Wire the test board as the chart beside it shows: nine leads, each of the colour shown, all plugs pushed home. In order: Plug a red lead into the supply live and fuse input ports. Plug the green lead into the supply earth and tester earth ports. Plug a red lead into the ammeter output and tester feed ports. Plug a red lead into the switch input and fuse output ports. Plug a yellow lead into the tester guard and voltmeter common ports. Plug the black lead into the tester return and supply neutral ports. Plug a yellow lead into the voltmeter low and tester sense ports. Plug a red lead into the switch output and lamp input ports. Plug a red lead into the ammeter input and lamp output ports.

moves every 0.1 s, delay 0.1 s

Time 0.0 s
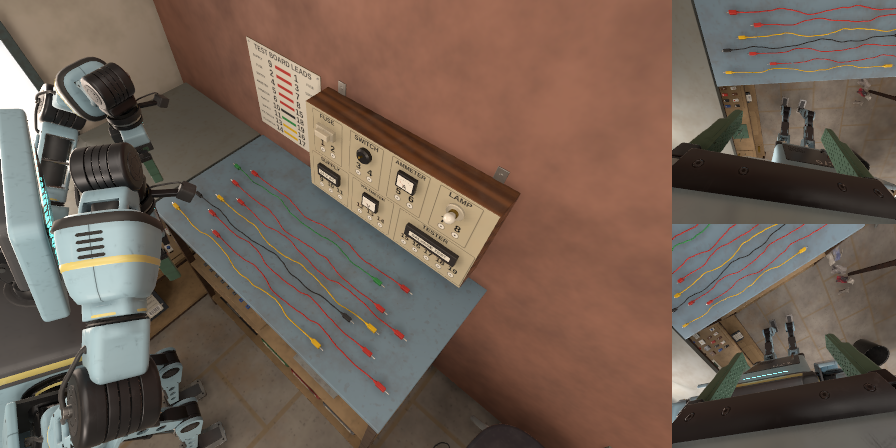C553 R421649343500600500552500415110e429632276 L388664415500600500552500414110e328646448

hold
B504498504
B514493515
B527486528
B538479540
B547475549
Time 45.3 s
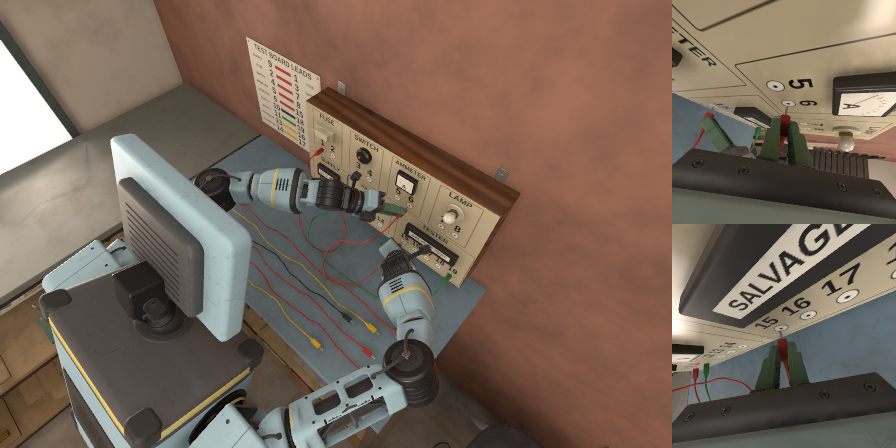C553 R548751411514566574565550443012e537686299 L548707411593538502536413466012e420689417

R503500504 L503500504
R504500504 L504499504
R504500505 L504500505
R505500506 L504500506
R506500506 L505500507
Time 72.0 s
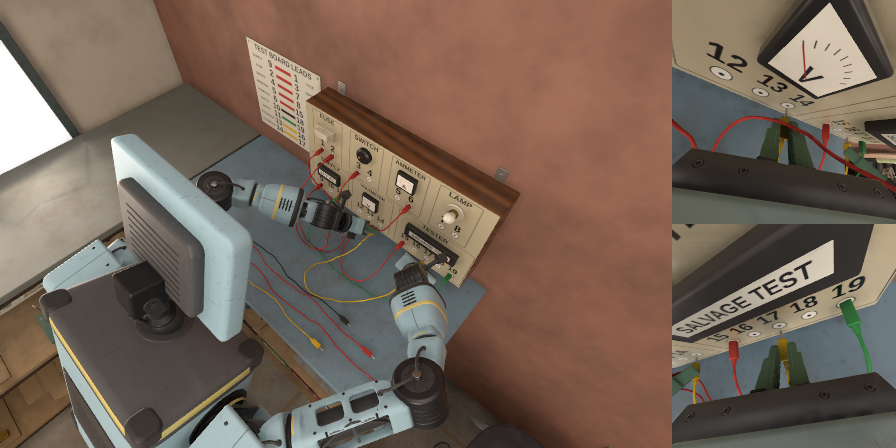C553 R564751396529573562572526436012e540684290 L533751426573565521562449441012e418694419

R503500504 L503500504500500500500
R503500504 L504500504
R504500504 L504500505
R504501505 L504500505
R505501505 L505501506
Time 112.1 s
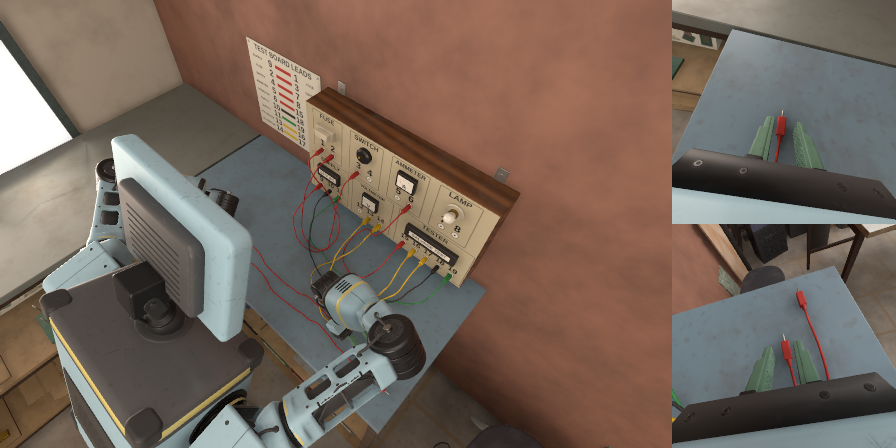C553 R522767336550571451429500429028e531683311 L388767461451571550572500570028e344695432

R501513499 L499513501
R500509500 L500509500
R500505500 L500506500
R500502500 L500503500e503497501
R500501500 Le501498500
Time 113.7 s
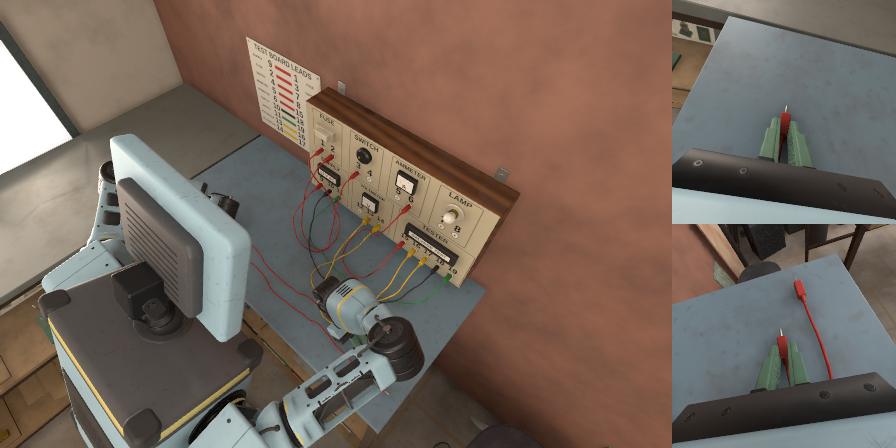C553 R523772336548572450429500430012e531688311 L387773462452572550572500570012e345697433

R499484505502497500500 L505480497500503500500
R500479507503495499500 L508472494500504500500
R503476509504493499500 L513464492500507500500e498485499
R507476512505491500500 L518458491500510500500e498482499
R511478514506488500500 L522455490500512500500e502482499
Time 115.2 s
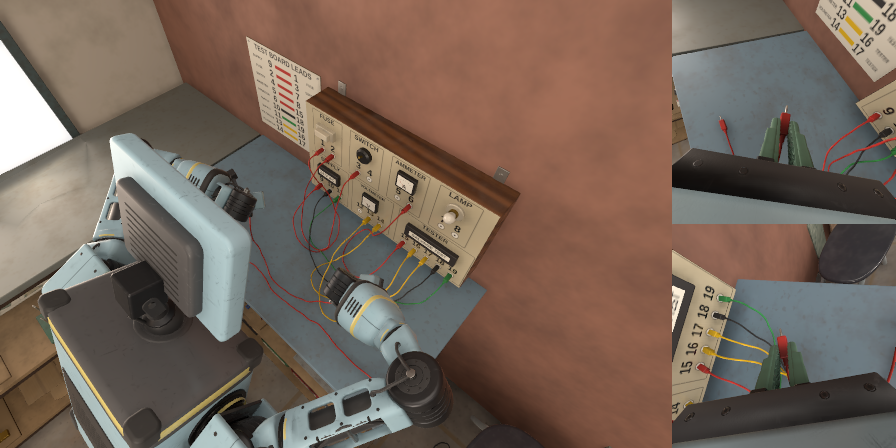C553 R538741358560578515483531406012e537668287 L434727440490572569599500515012e368678434

R513481516509485500500 L548484477500514499500e537453480
R513481516509485500500e503499475 L548484477501514500500e536451477
R513480515509486500500 L548481476501514500500e533474482
R513479516508486500500 L548483476499515500500e531491487
R512481517508485500500 L548484478500515500500e529493487
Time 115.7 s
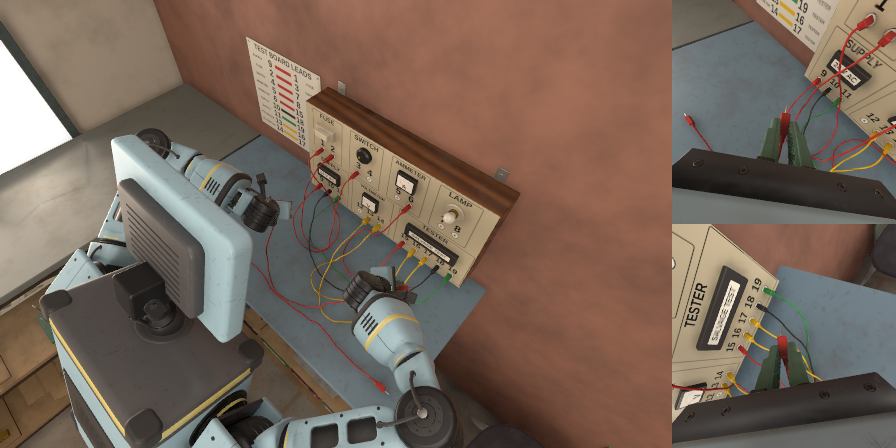C553 R545731367552574543508546411012e539667274 L460719427508571570599500488012e388663426

R512480517509485500500 L548484477500515499500e529493485
R512480515509485500500 L548484477500515499500e528495485
R512479515508485500500 L547484480500514500500e527499486
R512480516508486500500 L546486486500514500500e524506490
R512481516508486500500 L544491498500515500500e517508494
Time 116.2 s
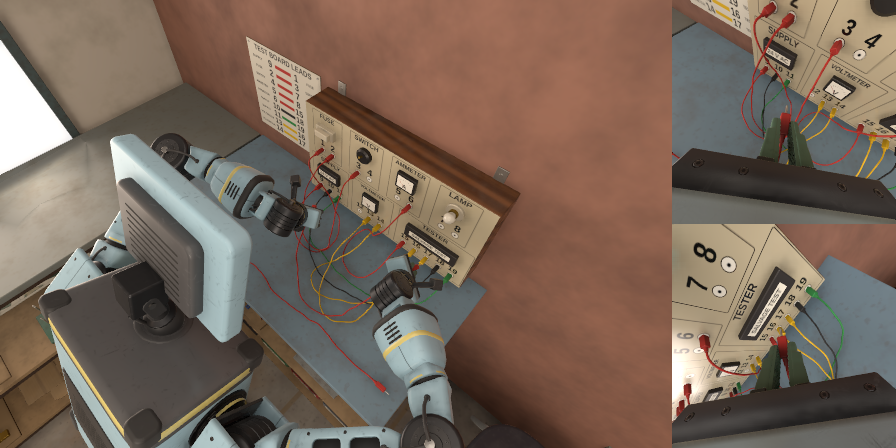C553 R552720376536565567532558425012e540670264 L487710415527572565592500462012e404660418

R512480515509485500500 L542493511500515499500e511507497
R511481515508486500500 L539495522501514499500
R511483515507487500500 L536498530501513499500
R512487516506489500500 L531501532500511500500
R513490516506492499500 L527501530500509500500
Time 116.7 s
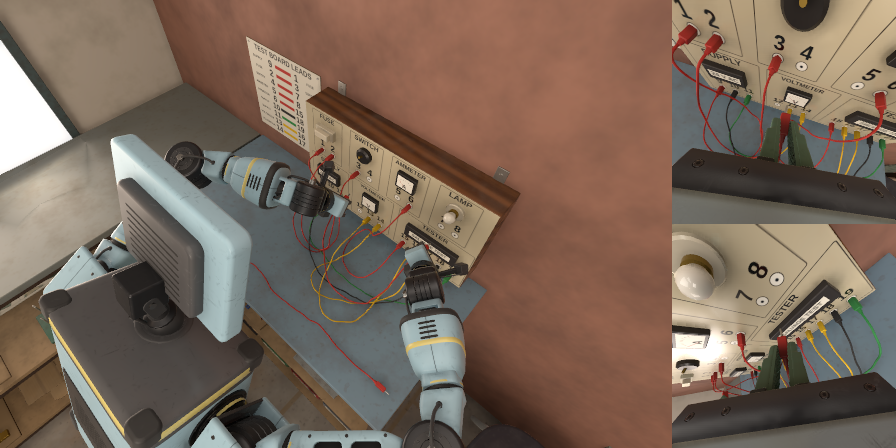C553 R558709384517554582548568445012e540672262 L509707424542571556579500439012e411665416

R512495514504494499500 L521500523500507499500e505506499
R510498512502496500500 L514500517501504499500e506504498
R507499509501498500500 L508499511501502500500
R504501505501499500500 L505501507500501500500
R502499503
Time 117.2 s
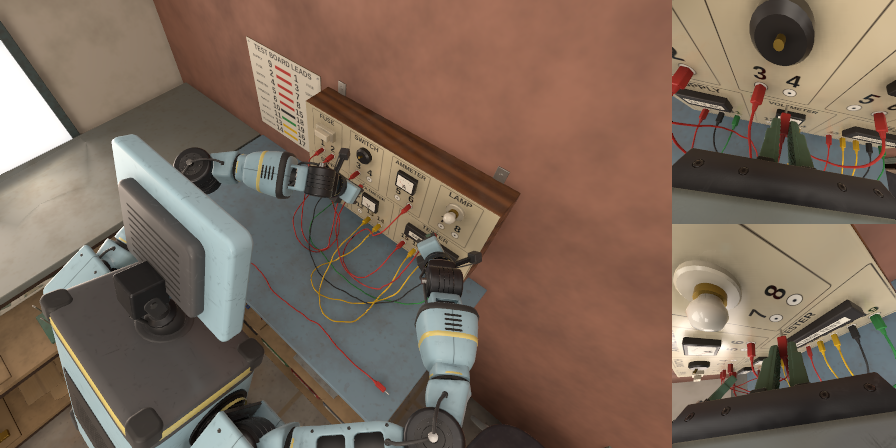C553 R564707391510550586553571453012e542677268 L518707433547571552573501432012e415670416

R501500501
hold
L500500501
hold
hold
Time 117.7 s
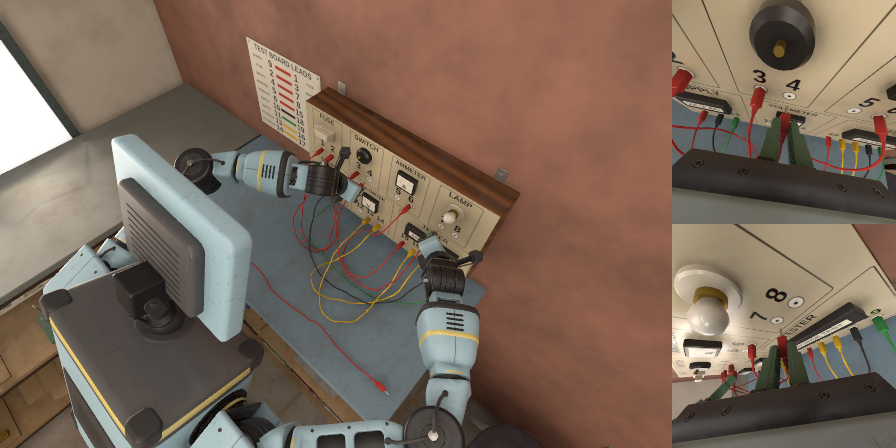C553 R564707392510549586553571453012e542677269 L518707434548571552573500432012e415670416

hold
hold
hold
hold
hold
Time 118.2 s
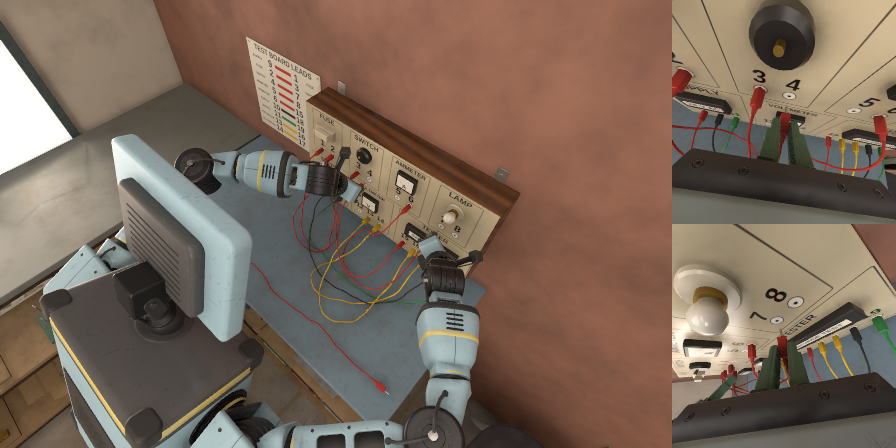C553 R564707392510549586553571453012e542677269 L518707434548571552573500432012e415670416

hold
R500499501 L501500501500501500500
R501499503499499500500 L502500503
R502499505 L503500504
R503499505 L504500504499501500500
R503498504 L505500504
R503499504 L504500504
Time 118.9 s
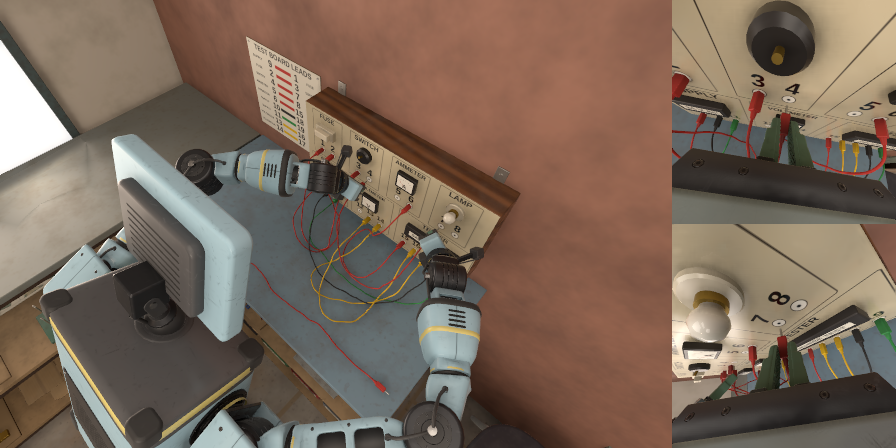C553 R565707393509550586553571453012e542678271 L519707436548571551572500431012e416671416

R503500504 L504500504
R504501504 L504500504
R504501504 L504500504
R504500504 L503500504
R504500505 L504501505
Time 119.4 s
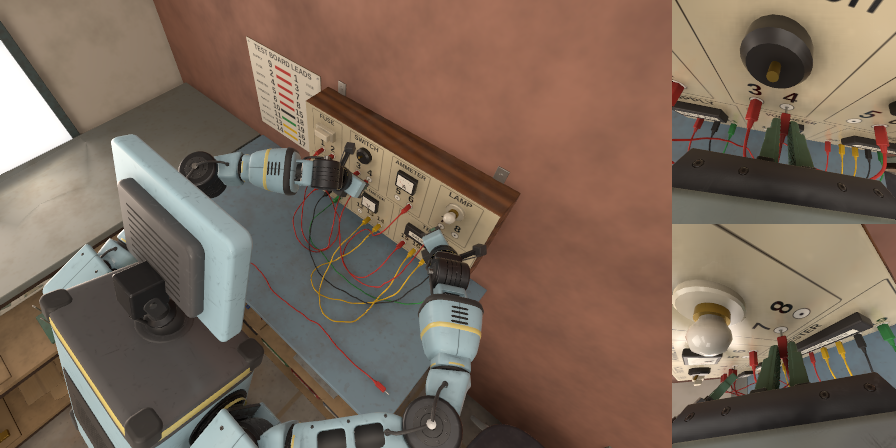C553 R567707395509550586553571453012e542679273 L521707438548572550572500431012e418672414

R505500506 L505501506
R506500507 L506501507
R506500506 L506501507
R507500508 L507501508501500499500
R508500509 L508501510
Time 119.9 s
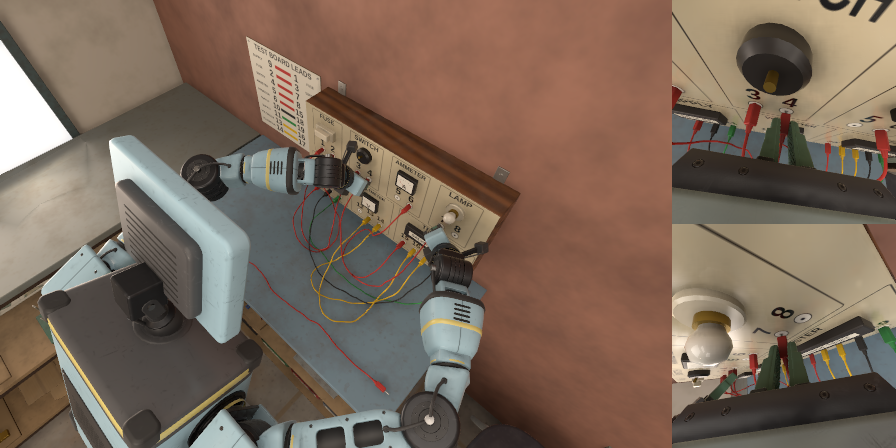C553 R568707396508551586553571453012e542680276 L522707439548572550572500431012e420673413

R509500510 L509501511
R509500510 L509501510
L509501510
hold
hold
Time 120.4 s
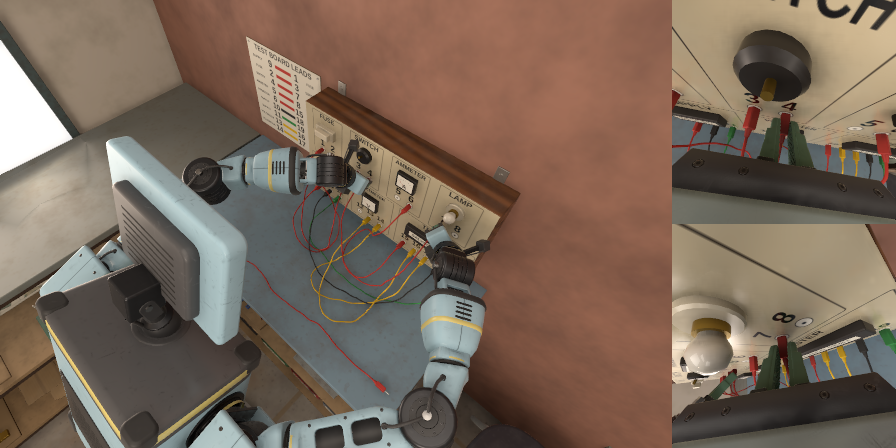C553 R569707397508552585553570453012e542681278 L523707440547573550572500431012e421674412

R505501506 L505501506
R503501504502501499513 L502501503501501498513
R502501503e499494497 L501501502
Re499496500
L499499499
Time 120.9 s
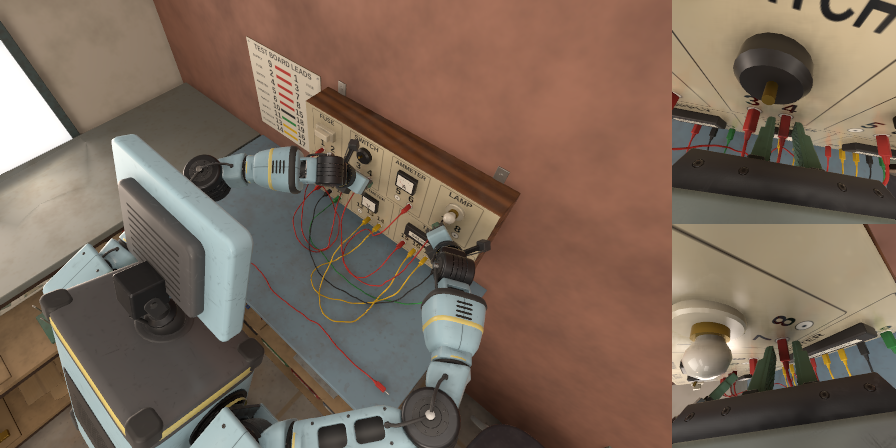C553 R570707398509551586553571453025e542679277 L524707441548572550572500431025e420673413

R499499498 L498499498
R499498495 L497498497
R497497492499501499500 L494496494500499500500
R493495485499502500500 L489493487500497500500
R489493477498504500503 L482490482500496500503
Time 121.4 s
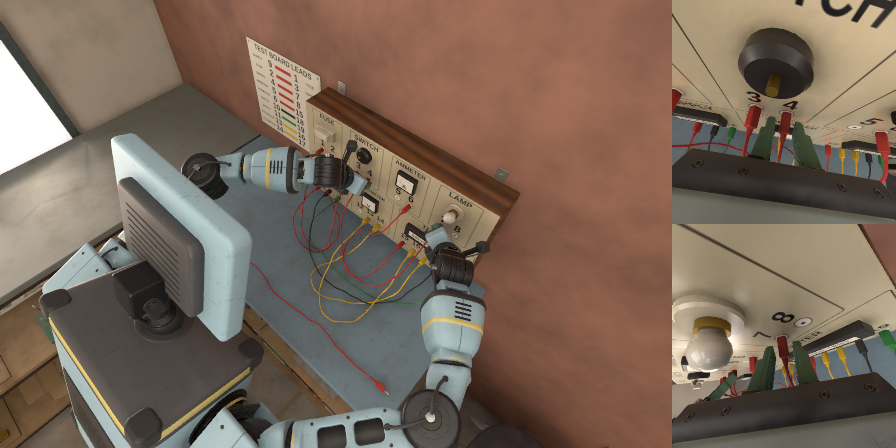C553 R569707397509550586553570453025e542678275 L523707439549571550572500431025e418672414

R486494472496506500500 L476491478499494500500e485482503
R483497471495509500500 L470496477499491500500
R482504470493512501500 L464503481498487500500
R483507472491514501500e496490484 L460508487498484500500
R486516473490515501500e500501489 L456517495498483501500
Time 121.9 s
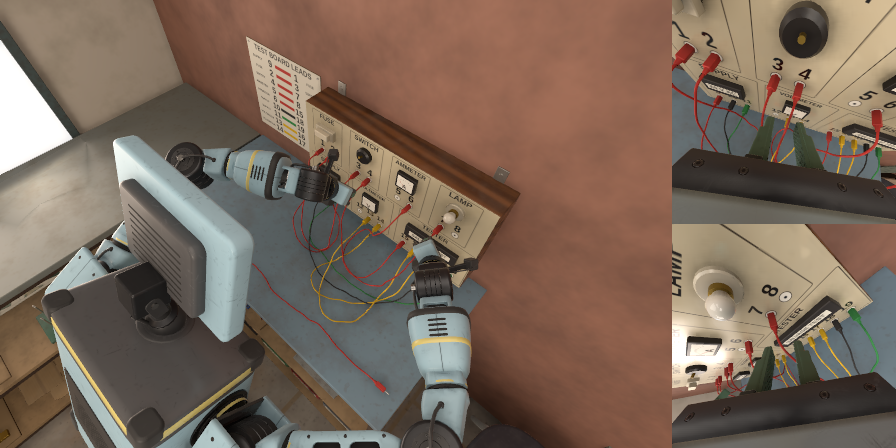C553 R562705383519556581547567443028e539669261 L510704429543572555580499440028e410665417

R489520473491516501500e501505493 L454521503498483500500
R489524473491516501500e500502496 L453525506497483500500
R489523473491516500500e499498500 L452524507497483501500
R489523472491516500500e499497503 L452524507498483501500
R488524472490516500500e501500504 L452525507498482500500
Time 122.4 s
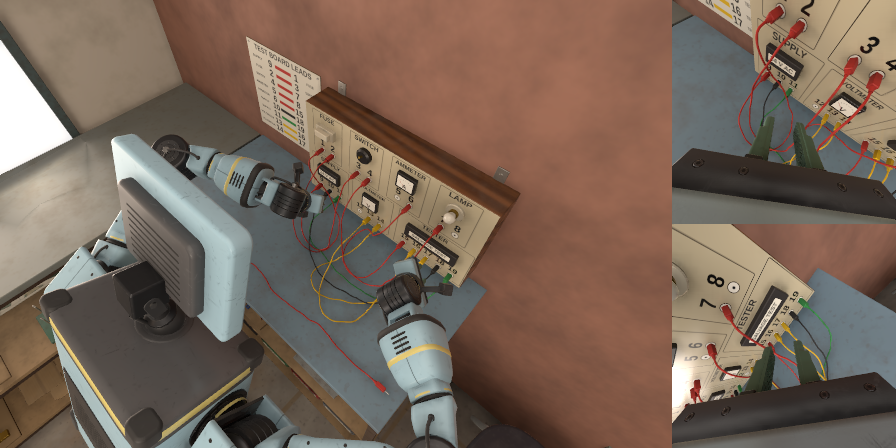C553 R555714368539568562527556421028e539670257 L486713428525574563594496467028e399665423

R489524472490516501500e503506506 L452525507498482500500
R488525472490515501500e502504509 L452525506497482501500
R488524472490515501500 L452524506497483501500
R487523472491516500500 L452523506498483501500
R487523471491516500500 L452524505498483500500
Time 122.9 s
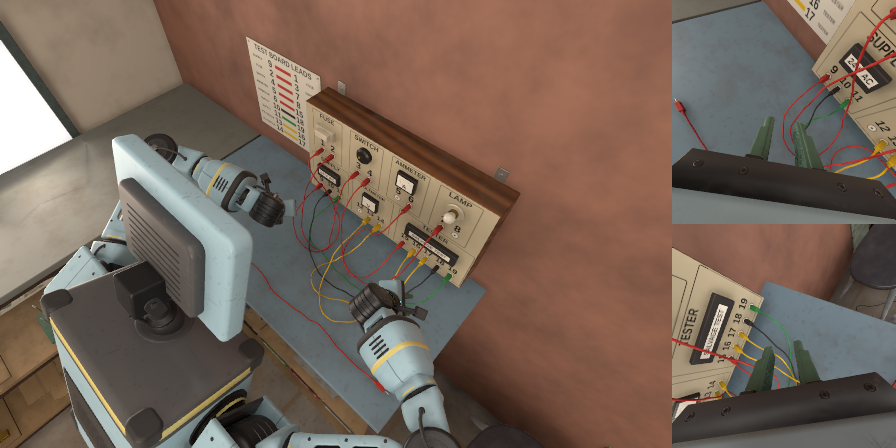C553 R548727352554577535501540409028e540671261 L459726431503576564600496500028e387670429

R487523471490516501500 L452525505498483500500e476511507
R487523472490516501500 L453524505498483500500
R487523472490516501500 L453523505498483501500
R486523471491515501500 L452524505498483501500
R486523471491515500500e501505516 L453523505498483500500
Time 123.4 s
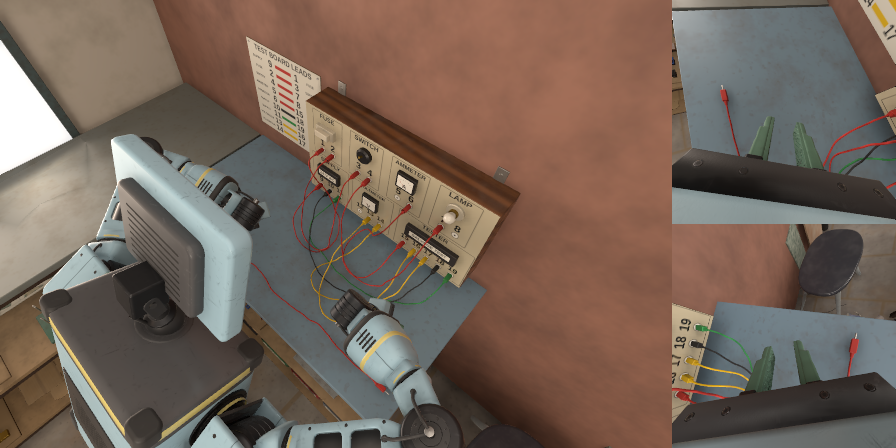C553 R541741335559581500470522407028e541672269 L431741434482579559594496534028e372677433

R486523471490516500500e501505518 L453523504498483500500
R486522472490516501500 L454524504498483500500
R487523474491515501500 L458524503498484500500
R488523477492513500500 L463524502498485500500e475512497
R491521483494511500500 L473521502498488500500
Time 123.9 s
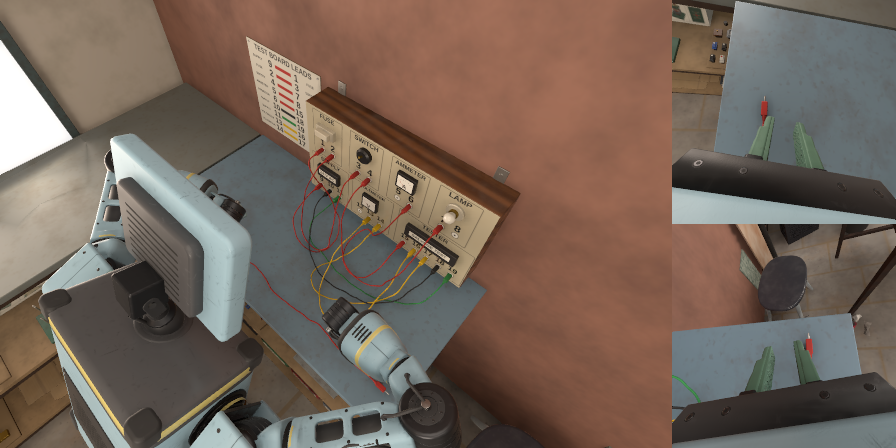C553 R533753319554578470444507417028e541677277 L405754437465581547578498562028e354686434

R494519489495508500500 L483518502499491500500
R497515494496505501500 L491515500499495501500
R499509498498503501500 L497509500500497500500
hold
L500501500500500500500
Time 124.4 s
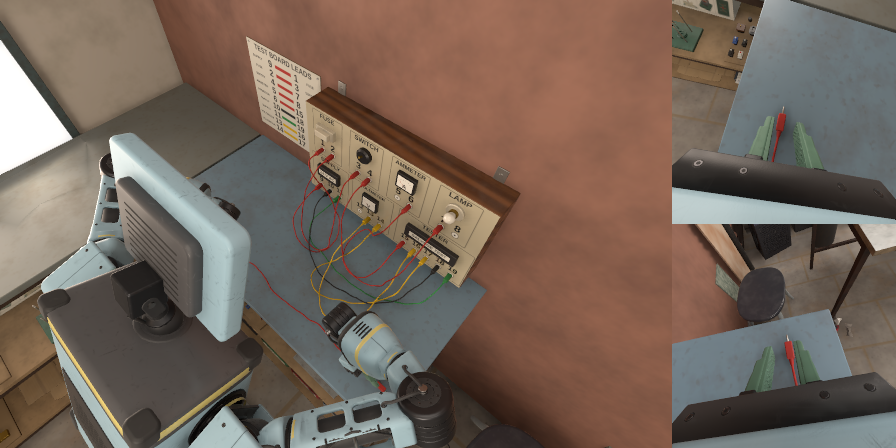C553 R530762313549575456433500426028e542682282 L397762437458582540568499573028e349690433

hold
R500500500
R500501500 L500501500
R500505499501500500500 L499505501
R501510497 L497510502499500499500
R501516495501501501500 L495515503
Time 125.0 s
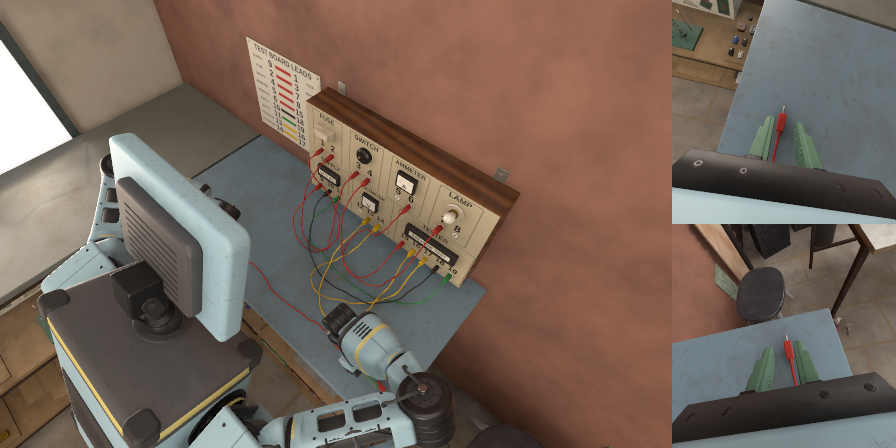C553 R530763313549576456433500426028e542683282 L396764437458582540568500573028e349691433

R501519495 L494518503499499499500
R501517497 L496516503
R501513499 L498513501499500500500
R500509500 L499509500
R500506500 L500506500
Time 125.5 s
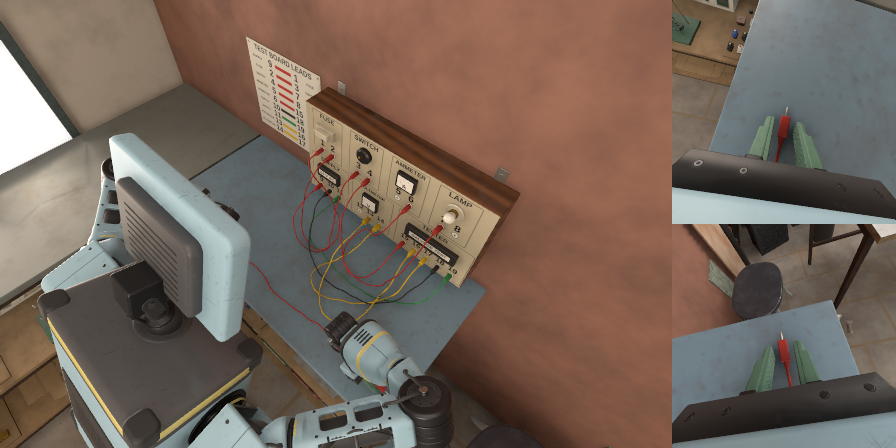C553 R531771311548576457432500426028e543688282 L394772439459583538567500574028e348695433

hold
hold
R500502500501500500472 L500503500500500500472
hold
hold
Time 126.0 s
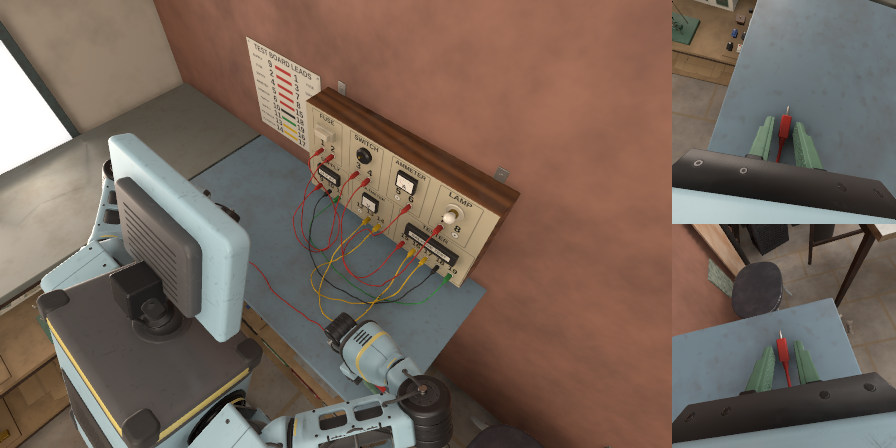C553 R531772311548576456432500426023e542689283 L394773439459583538568500574021e348695433

hold
hold
hold
R501498502 L501498501
R501493504501499500500 L503492500500501499500e499493500
R500484506502497500500e499487498 L509483497500503498500
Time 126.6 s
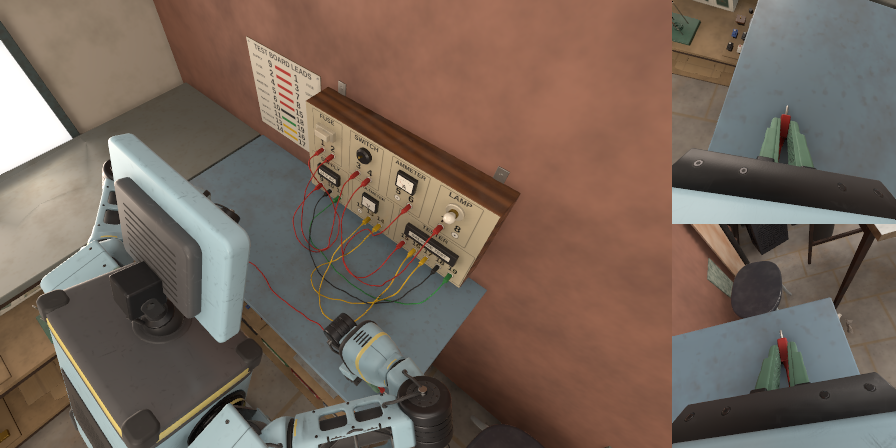C553 R530772311548577457432500426012e543689282 L394773438458583538568500574012e348695433

R500478508503495500500 L515477494500505497500
R503475512504493500500 L525474492500508495500
R507475517505490500500 L535475490500511494500
R512477521507487500500 L544476489501513493500
R515479523508486500500 L549477488501514492500e527486503
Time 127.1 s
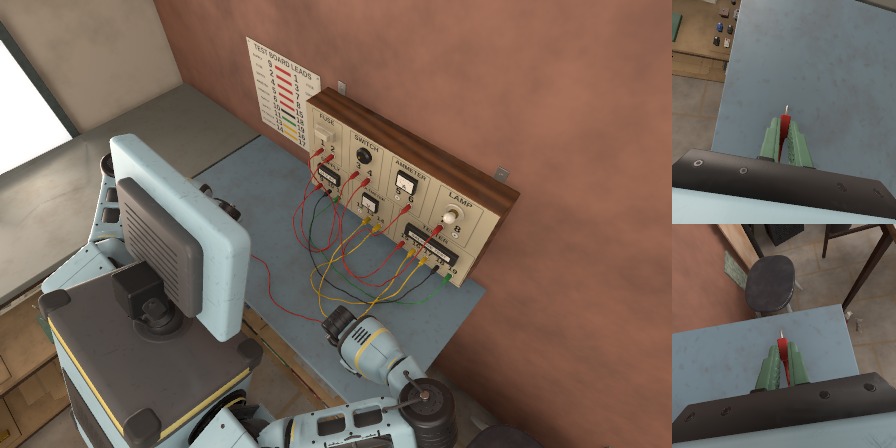C553 R532761317552579468442506419012e542681279 L405761435470585542576495565012e352690434

R516480524509485500500 L552478487500515491500e530485501
R517480525509485500500 L552478487500515491500e528486500
R516479525509485500500 L552478488501515491500e527488499
R516480525509485500500 L552479487501515491500e527489498
R516479525509484500500 L552478486500515491500e526491497
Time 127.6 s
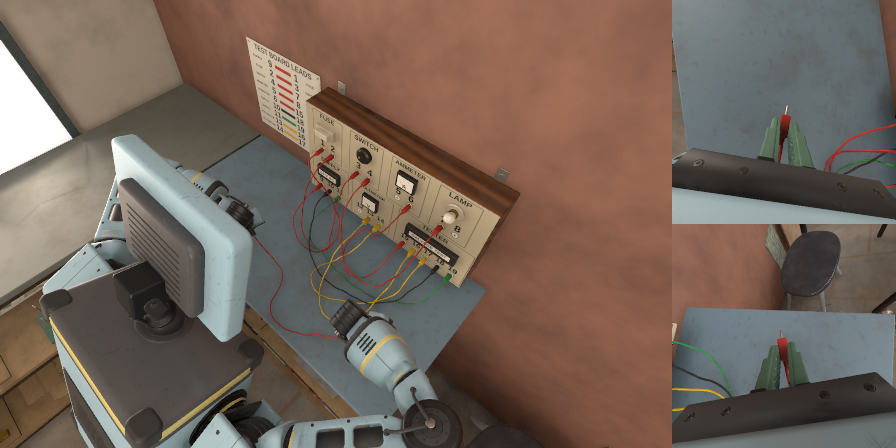C553 R540750331557582496466519408012e542676269 L433749428496588548589481542012e367682435

R516480525509484500500 L552478486500515491500e523491497
R515480525509485500500 L552478487501515491500e523491496
R514479524509485500500 L551477487501515491500e523492495
R514479524509485500500 L551477486500516491500e520493495
R514479524509485500500 L551477485500516491500e520496495
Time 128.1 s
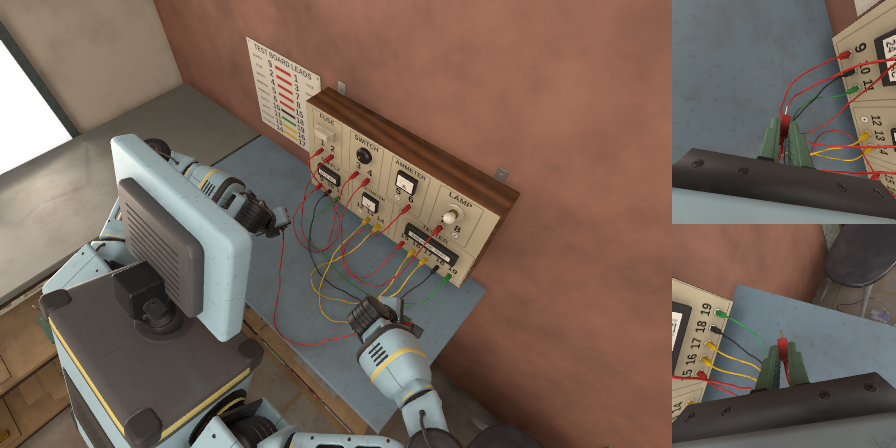C553 R549738345553581526493535407012e541675258 L462736421524585546593465515012e381677432

R515478525510485500500 L552476485501515490500e522495493
R514479525509485500500 L551478485501515490500
R514479524509485500500 L551477486501515491500
R513479524509484500500 L551477485500515491500
R513479523509484500500e499500497 L551477485500515491500e522499490
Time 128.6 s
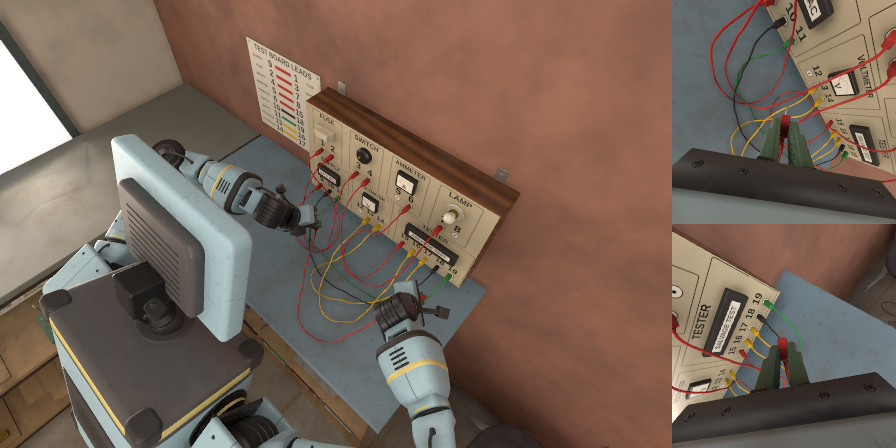C553 R556727358541574553519550416012e540676253 L490724412550579536586450489012e394675429

R513479523509485501500 L550478486501515491500e522498490
R513478524509485501500 L549478488501515491500
R512478524509485500500 L548480493500515491500
R513480523509485499500 L545485502500515491500
R513481522508486500500 L541489511501514491500
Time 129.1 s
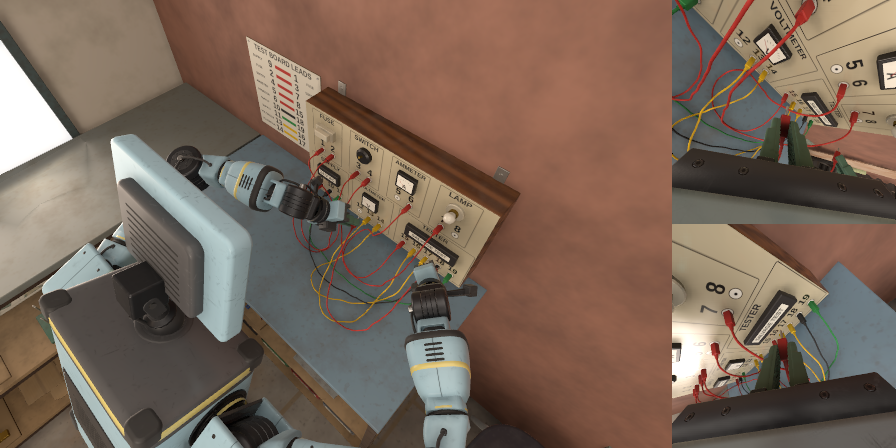C553 R563715371522563574540564434012e541676254 L517711405570569519570438466012e407676423

R513485520507489500500 L535494520501512492500e514512495
R513490519506491500500 L529498524500509494500
R512495517504493500500 L521499522500506496500
R510498514502496499500 L515501517500504497500
R507499509501498499500 L509500511500503498500
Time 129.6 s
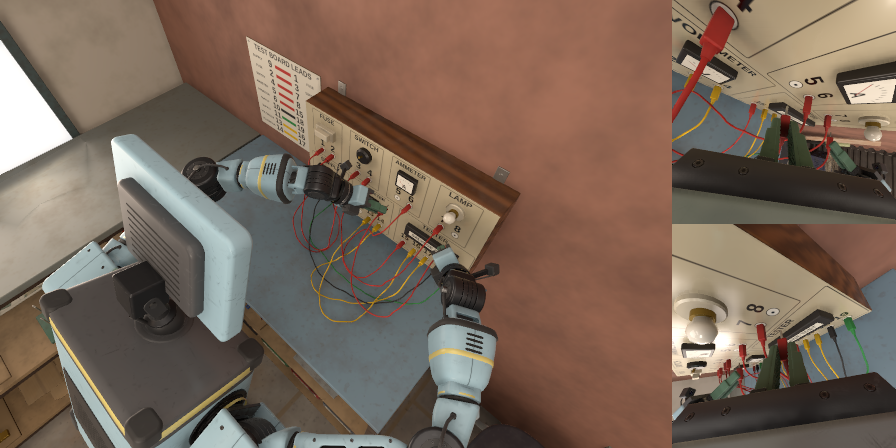C553 R571708382506554584551571451012e543682263 L535708414580559504554430453012e414683420

R504500505501498500500 L505500507
R502500502 L502500503
hold
hold
hold
